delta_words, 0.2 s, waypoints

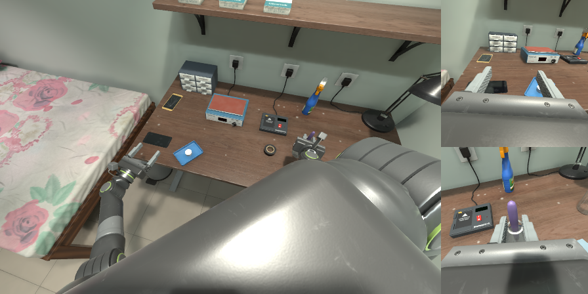R 398 636 446, 42 42 80, 89 0 -46, 27. L -313 642 389, 43 5 90, 90 0 -43, 85. Camera 776, 0 85 53, 100 0 0

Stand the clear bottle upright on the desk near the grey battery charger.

R down 1 tipaway 0 open 33 L right 0 tipaway 0
